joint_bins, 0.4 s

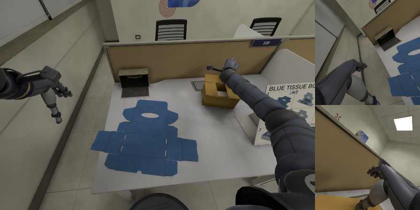R joints 52 48 -49 57 -11 -41 89, 738 -594 153, 54 -36 -76, 53 -56 64, 90, tips 15 -6 125, 21 99 125, 4 99 125, -12 100 122, -28 100 105. L joints 70 59 -48 129 64 -98 58, 471 233 289, 0 0 -100, -100 0 0, 96, tips 15 12 123, 21 -106 124, 4 -106 125, -13 -107 122, -28 -104 102. Torso joints 647. Base. Head -12 48. Camera 127 -17 607, 65 -14 -74, -21 -98 0

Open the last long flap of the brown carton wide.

123 119 131 112 104 138 148 238 128 128 127 128 128 128 128 128 128 128 128 128 128 128 128 128 127 128 128 128 128 128 255 128 128 128 128 128 128 128 128 128 128 128 128 128 128 128 128 128 128 128 128 128
